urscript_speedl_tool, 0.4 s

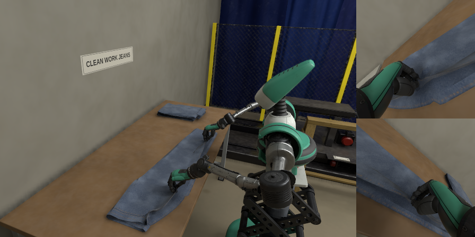R 233 777 1487, -13 99 5, -92 -14 38, 0, tips 18 48 121, 23 57 125, 4 53 123, -13 52 122, -27 54 109. L 20 767 953, -16 98 7, 92 17 -36, 0, tips 16 -50 121, 23 -57 126, 3 -53 124, -13 -50 122, -27 -52 110. Base. Camera 1620, 1 39 92, 100 -4 0

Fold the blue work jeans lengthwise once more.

speedl(in_tool([0.001, -0.023, 0.024, -0.05, 0.00, -0.02]), a=5) # right
rq_move(255) # right
set_thumb([0.000, 0.000, 0.000]) # right
set_index([0.000, 0.000, 0.000]) # right
set_middle([0.000, 0.000, 0.000]) # right
set_ring([0.000, 0.000, 0.000]) # right
set_little([0.000, 0.000, 0.000]) # right
speedl(in_tool([0.000, 0.038, 0.037, 0.06, 0.00, 0.00]), a=5) # left
rq_move(254) # left
set_thumb([0.000, 0.000, 0.000]) # left
set_index([0.000, 0.000, 0.000]) # left
set_middle([0.000, 0.000, 0.000]) # left
set_ring([0.000, 0.000, 0.000]) # left
set_little([0.000, 0.000, 0.000]) # left
set_base([0.000, 0.000, 0.000])
